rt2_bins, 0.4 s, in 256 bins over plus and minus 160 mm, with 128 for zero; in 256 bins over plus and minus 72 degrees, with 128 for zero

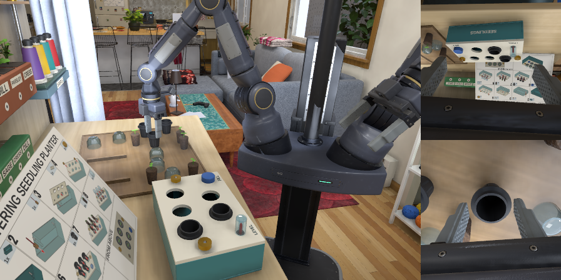R 134 -556 927, 0 0 -100, 48 88 0, 57. L 386 87 1123, 28 -62 -73, 91 40 0, 110. Base. Camera 1045 -21 1364, -86 -29 -41, -33 94 2

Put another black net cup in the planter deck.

0 128 128 128 128 128 128 167 128 128 128 128 128 128 0 128 128 128
